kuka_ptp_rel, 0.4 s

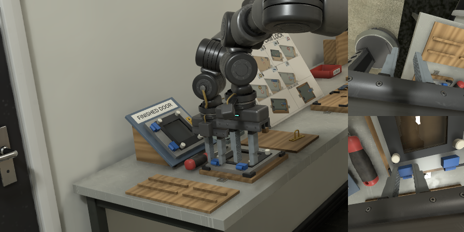R joints 96 -14 -113 59 -71 18 104, 561 51 34, 0 0 -100, -87 49 0, 25. L joints 116 40 -119 118 -70 12 47, 469 284 119, 0 0 -100, 87 -49 0, 31. Torso joints 735. Base. Camera 395 1465 560, 18 -95 -27, -98 -16 -11

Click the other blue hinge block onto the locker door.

R: PTP_REL {A1 -1.44, A2 -0.56, A3 -0.99, A4 -1.84, A5 0.75, A6 -0.13, A7 -0.96}
R: GRIP(0.3)
L: PTP_REL {A1 -0.18, A2 -0.15, A3 -0.10, A4 -0.66, A5 0.04, A6 0.16, A7 -0.49}
